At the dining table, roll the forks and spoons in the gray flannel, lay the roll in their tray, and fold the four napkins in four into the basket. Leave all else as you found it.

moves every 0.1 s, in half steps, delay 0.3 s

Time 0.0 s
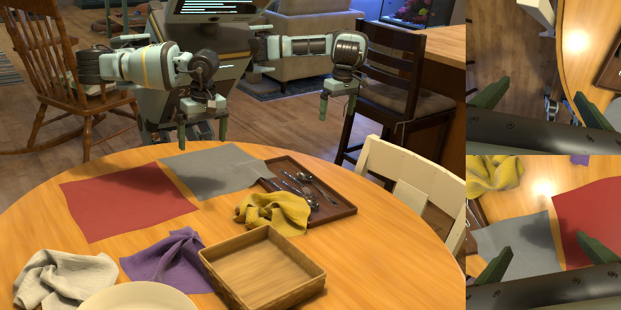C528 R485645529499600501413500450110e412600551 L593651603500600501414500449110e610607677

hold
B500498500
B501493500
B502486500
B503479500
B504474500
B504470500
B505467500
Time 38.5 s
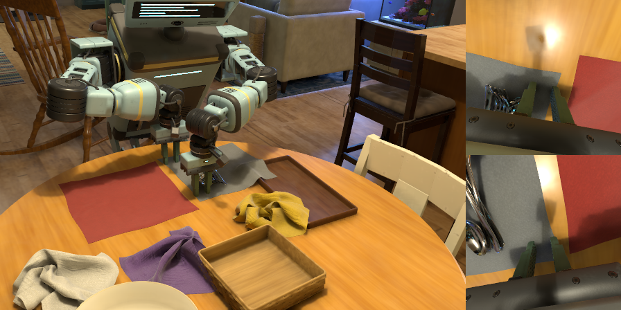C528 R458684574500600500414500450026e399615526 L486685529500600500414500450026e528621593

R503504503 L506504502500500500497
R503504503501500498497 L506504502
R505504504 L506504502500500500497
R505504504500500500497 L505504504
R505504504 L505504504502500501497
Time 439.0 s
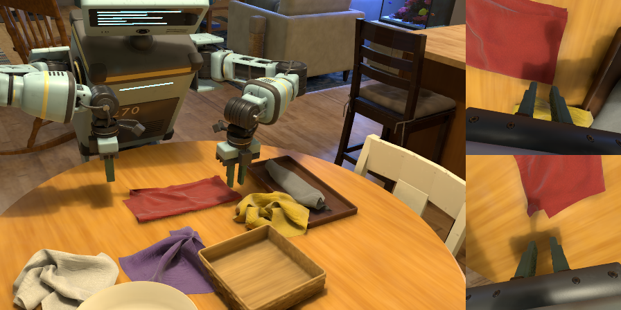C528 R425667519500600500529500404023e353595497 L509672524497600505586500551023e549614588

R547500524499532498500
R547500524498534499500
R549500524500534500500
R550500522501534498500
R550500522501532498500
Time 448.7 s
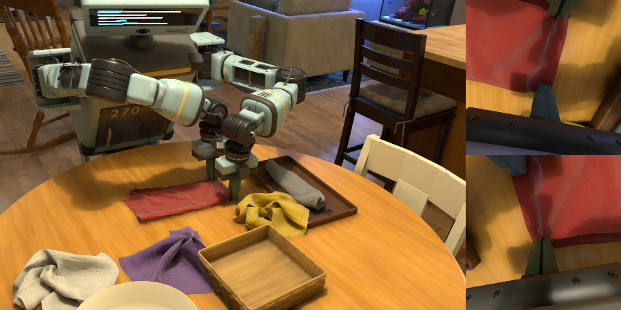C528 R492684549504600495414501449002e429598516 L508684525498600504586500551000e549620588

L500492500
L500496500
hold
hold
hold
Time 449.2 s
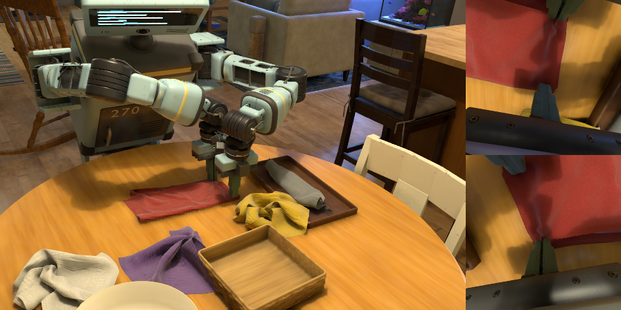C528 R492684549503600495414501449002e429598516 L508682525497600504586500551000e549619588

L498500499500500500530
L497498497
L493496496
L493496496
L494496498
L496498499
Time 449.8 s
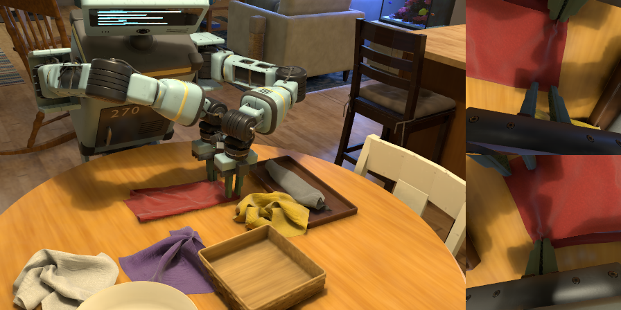C528 R492684549503600495414501449002e429598516 L508681525498600504586500551026e549619588

L497498497
hold
L498500499
hold
hold
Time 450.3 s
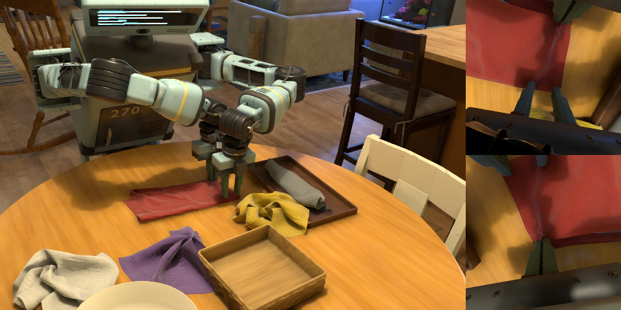C528 R492684549503600495414501449002e429598516 L506680524498600504586500551030e548618587

hold
L502508501
L501514502
L503518505
L503520505
L501518502
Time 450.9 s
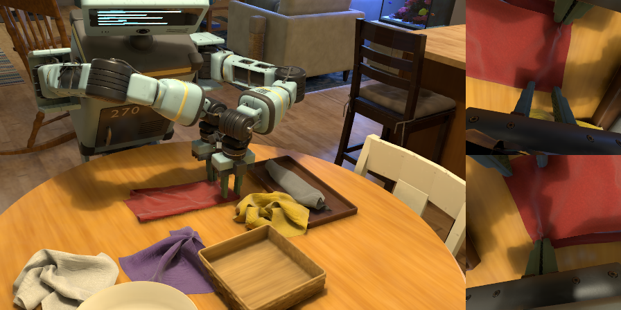C528 R492684549504600495414501449002e429598516 L506681524497600504586500551030e548618587

L502512501e500498500
hold
hold
L502508501502500501495
hold
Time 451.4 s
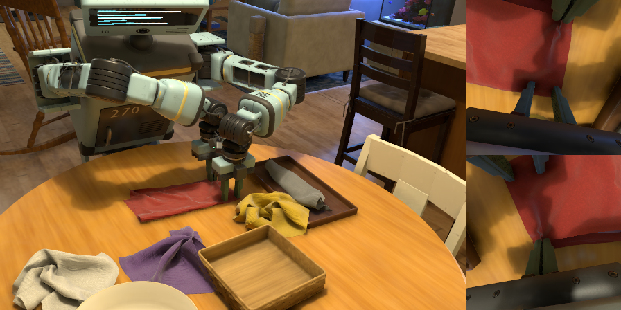C528 R492684549504600495414501449002e429598516 L507684525498600504586500551030e549620587

L500508500499500502495
L498508499499500502495
L500508500499500502495
L500508500502500501495
L498508499502500501495
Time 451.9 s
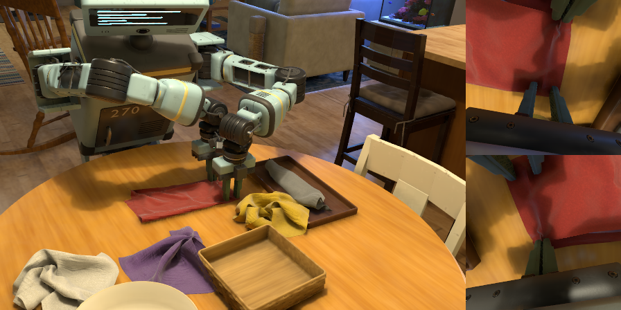C528 R492684549503600495414501449002e429598516 L507684525498600504586500551020e549619587

L498508499499500502495
L498508501499500502496
L499508502499500502497
hold
L498508499501500502497
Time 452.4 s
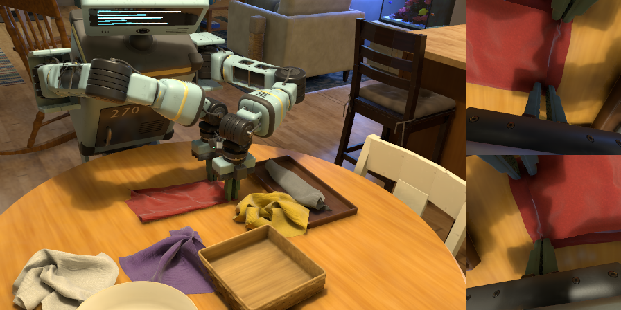C528 R492684549504600495414501449002e429598516 L507684525498600504586500551009e549619587

hold
hold
hold
hold
R497488497 L498490499
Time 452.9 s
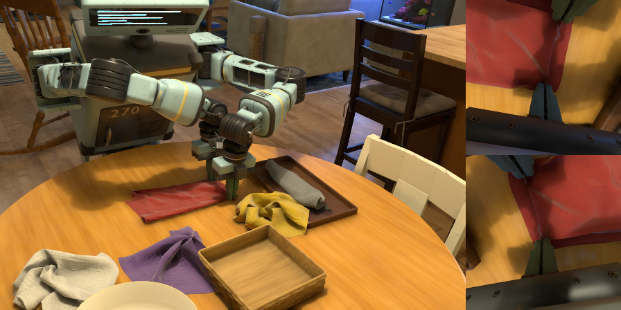C528 R492684549504600495414501449002e429598516 L507684525497600504586500551002e549619587

R495468496499498502500 L497468497500498500500
R492446492499494502500 L494442490500494500497
R486434490500492500500 L493428490500492500500
R483428485500488500500e468460489 L491426487500490500500e493460490
R483428481500486500500e465462490 L492428485500486500504e487458488
R482428476501484502500e464468488 L492428483500484500500e485460486
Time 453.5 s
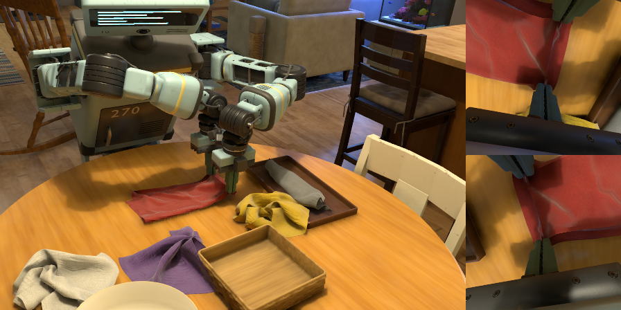C528 R491676548503600495415500447002e427595515 L506676524497600504585500553002e548617587

R480432474501484502500e462472487 L493430481500486500500e483464487
R481432472500486500500 L493432481500486500500
R479434471500484500500 L492436483500484500500
R478434469500480500500 L495434482500480500500
R479434465500478500500 L497436482500478500500
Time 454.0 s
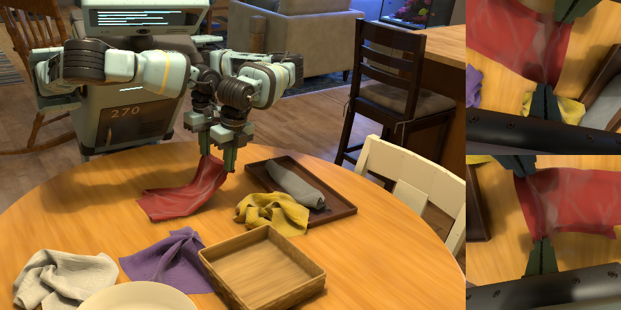C528 R487659542503600496422500437002e417585512 L504658520497600504578500562002e545606584

R479436463499474502500e463480492 L497436482500474500500
R480438461499470502500 L498438485500470500500
R480438459500468500500 L498438485500468500500e477460494
R481442455500468500500 L499442483500468500500
R482444453498468499500 L499444483501466498500
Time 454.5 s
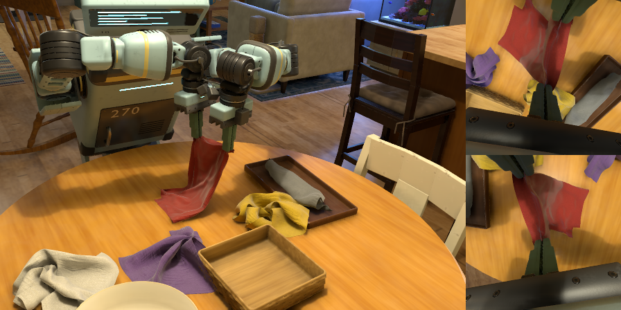C528 R481639532504600497438500422002e406580508 L503639515496600503562500578002e540598581

R484446454498466501500 L500446484500466500500
R486448454499466502500 L502448486500468500500
R490452456500468500500 L502454486500468500500
R494458455498468499500e491492502 L502458486498468499500
R498464456494466500500 L502462486496466499500
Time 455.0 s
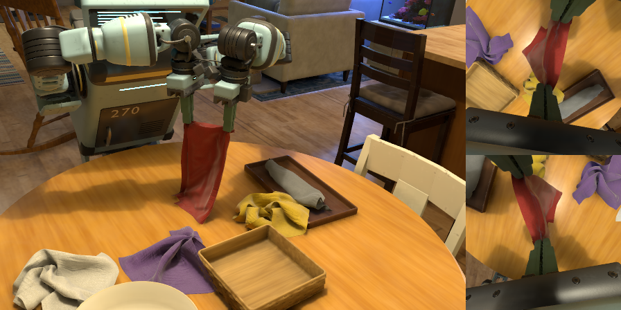C528 R476624520505600498464500407002e398578506 L502624510495600502536500593002e533589579

R501466459492466500500 L503466488492468498500
R501468459492468500500 L503468488490468499500e493476509
R501470459490468499500 L505470489490468499500
R503470459490468499500 L505470489492468500500
R507472458490468499500 L503474488492468500500
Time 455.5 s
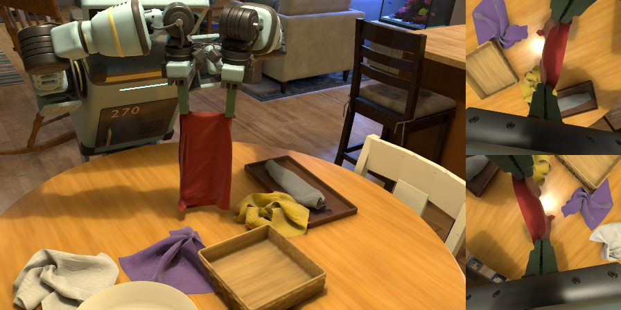C528 R475613509506600496494497400002e397577506 L503613507496600496506504600002e528584578

R510476457490468499500 L503476488492468500500
R510480455490468499500 L506480487492468498500
R513482452490468499500 L506482485490468497500
R518486449488470499500 L507486481488470497500
R525490447487472496500e516498509 L513490477487472496500e493486504
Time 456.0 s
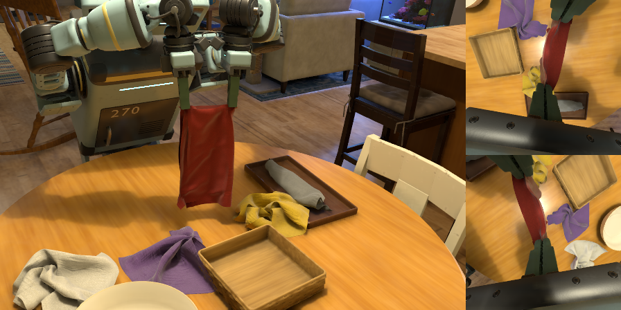C528 R477606497509599490523488404002e398577507 L504606504499599487477512596002e526579579

R529492442483476493500 L518492466483476493500
R532492436480480490500 L523494455482480491500
R532496438480484490500 L526496451482484491500
R529496448484488491500 L525498455484488491500
R523498461488492492500 L520498466488492492500
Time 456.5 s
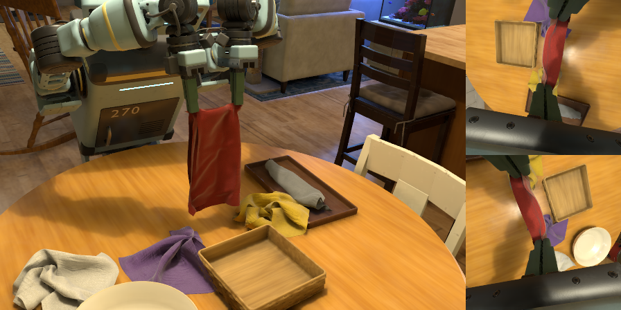C528 R483603483516597481546476415002e403577508 L508602497508597476454525585002e524576580

R516498471491494495500 L513498477491494495500
R509498484495496496500 L506500487
L504500495499498498500
hold
hold
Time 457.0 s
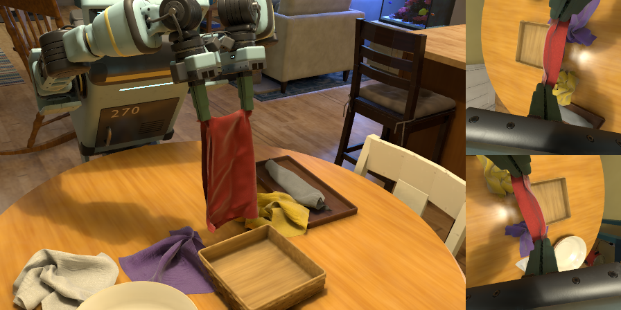C528 R489602472525593472552463423002e407580509 L513602488516593466448537577002e521577577

hold
hold
hold
hold
hold
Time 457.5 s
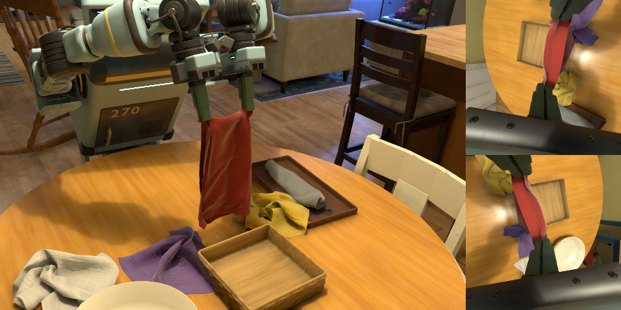C528 R490602471525593472552462423002e407580509 L513602487517592466448538577002e520577577

hold
hold
hold
hold
hold
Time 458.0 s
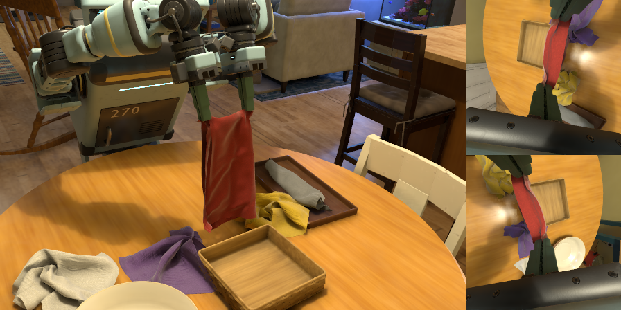C528 R489602471525593472552463423002e407580509 L513602487517592466448538577002e520577577

hold
hold
hold
hold
hold
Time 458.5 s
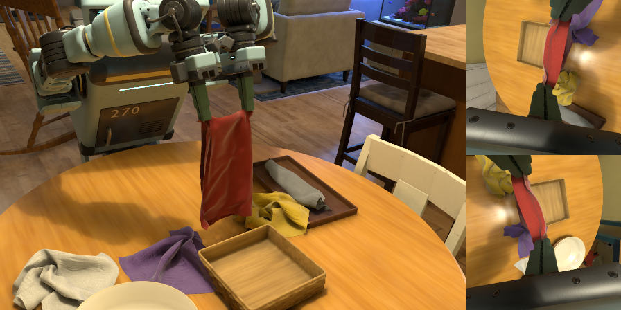C528 R489602471525593472552463423002e407580509 L513602487517592466448538577002e520577577

hold
hold
R502514499498500499500 L502514499
R505530497496500499500 L505530497498500499500
R508542492497500497500e487514486 L510542494496500499500e524512509
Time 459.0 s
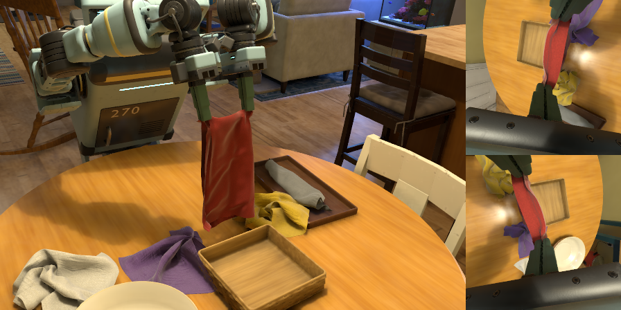C528 R490602471525593472552463423002e407580509 L513602487517592466448538577002e520577577

R511546489497500497500e489516487 L513546489495500496500e523512508
R515546483493500496500e496520486 L515546483493500494500
R519544476490500493500e498524485 L519544476490500493500
R524538467490500493500e502522492 L524536467488500492500
R525528461488500492500 L527528462488500492500
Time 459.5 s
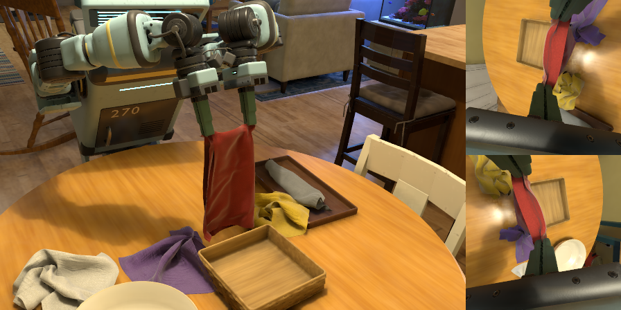C528 R492611470527591469551459424002e405583506 L515611486519591463449541576002e525580578

R528522458488500492500 L528522458488500492500
R529520456488500492500 L529520456488500492500
R529520456488500492500 L529522456488500492500
R529524456488500490500 L529524456488500492500
R526528459486500490500 L526528459486500492500
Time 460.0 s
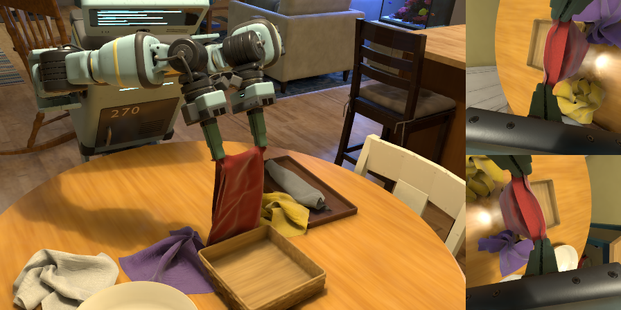C528 R498619460533585460548448429002e407589504 L522619476525585454453552571002e527585576

R525532461484500489500 L523532463484498489500
R522534465484500489500 L522534465484498489500e501518496
R522536467484500489500 L522536467484500489500
R521538469484500489500 L522538467484500489500
R522536467484500489500e507522498 L522538467484500489500
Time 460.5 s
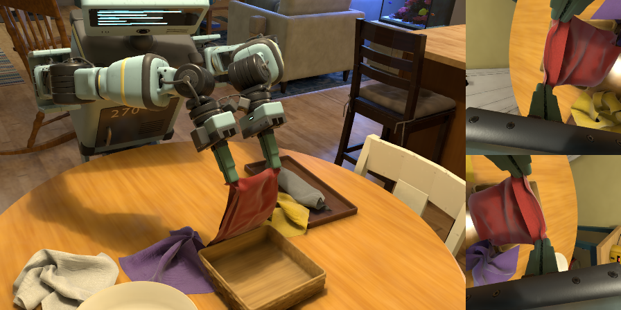C528 R505626450539578451543437435002e412595504 L529626466531578445457563565002e526592572

R524534465482500489500 L524534465484500489500
R525528461482500489500 L525528461482500489500
R526524459482500489500 L526524459480500488500
R526520459481500486500 L526520459480500488500
R524518465482500489500 L524516465482500489500
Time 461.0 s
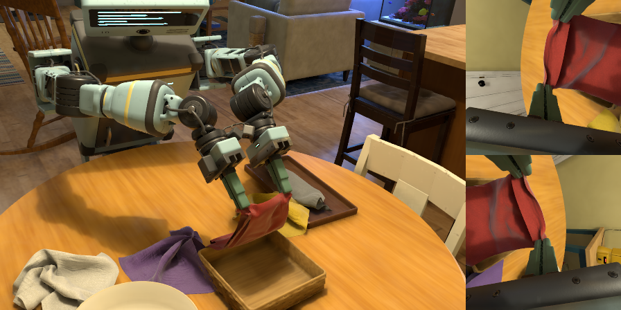C528 R512637440547564439536423447002e414602503 L535636456538564434464576554002e526598569

R519512470486500490500 L521512470486500490500
R515506475490500493500 L517508476490498493500
R512506480491500495500 L511506482491500495500
R507502490 L507502491495500496500
hold
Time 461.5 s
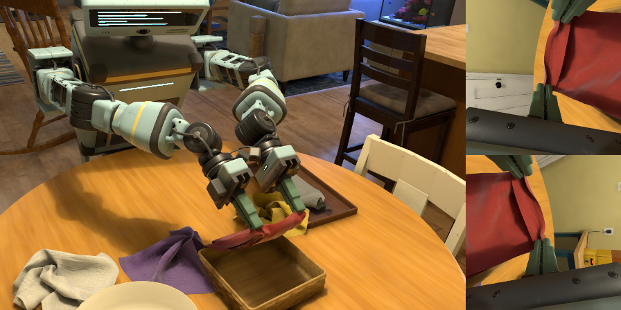C528 R518641431553550431528413458002e420611506 L542641447544550425472587542002e522607565

hold
hold
hold
hold
hold
